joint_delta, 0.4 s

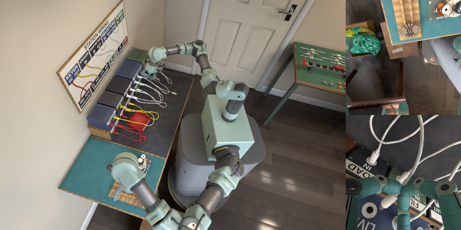R joints 121 88 -121 106 109 -92 -32, 421 -549 105, 26 -9 -96, 22 98 -4, 0, tips 0 -13 132, 3 2 133, -7 5 132. L joints 120 49 -93 97 -118 136 -89, 458 281 310, 0 0 -100, 0 -100 0, 142, tips 0 82 147, 71 -41 147, -71 -41 147. Torso joints 264. Base. Camera 353 513 1190, -7 -56 -83, -100 5 5

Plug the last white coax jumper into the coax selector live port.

R502500504488506496489500t500512492i483490485m514491487 B500500500
